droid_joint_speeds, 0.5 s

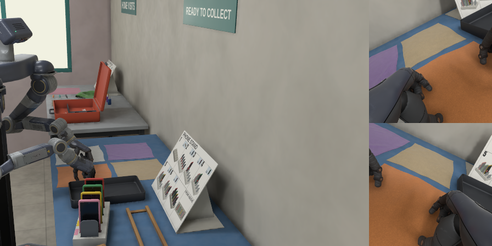R joints 57 33 -105 108 27 -57 33, 384 1 15, -12 24 -96, 88 47 1, 33, tips 15 13 124, 15 78 125, 6 43 74, -10 40 66, -21 39 60. L joints 3 -37 -19 128 -26 -55 48, 313 138 15, 13 -24 -96, -89 -46 0, 33, tips 15 -12 124, 15 -77 126, 6 -44 74, -10 -40 66, -22 -39 60. Torso joints 582. Base. Camera 1176 -1644 820, -19 94 -28, 98 21 4

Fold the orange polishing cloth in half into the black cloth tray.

[-0.02, 0.00, 0.01, 0.00, 0.00, -0.02, 0.00, 1.00, 0.002, 0.036, -0.010, 0.005, -0.045, -0.012, 0.000, 0.000, -0.004, 0.000, 0.001, -0.003, 0.001, 0.001, -0.004, 0.01, 0.00, -0.01, 0.00, -0.01, -0.02, 0.01, 0.89, 0.002, -0.019, -0.004, 0.004, 0.033, -0.007, 0.000, 0.000, -0.003, 0.000, 0.000, -0.004, 0.000, 0.000, 0.000, 0.000, 0.000, 0.000, 0.000]
